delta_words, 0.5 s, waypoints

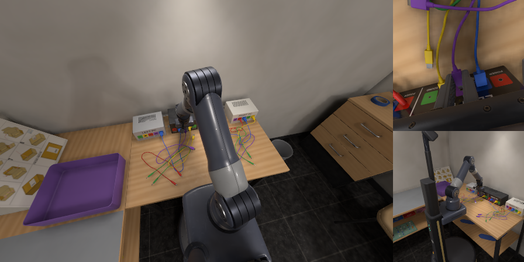R -76 706 544, -2 99 13, -98 1 -22, 15. Base. Head -12 53. Camera 770, 0 80 61, 100 0 0

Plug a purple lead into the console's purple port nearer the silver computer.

R left 1 down 5 away 3 tipaway 0 close 14 B500500500
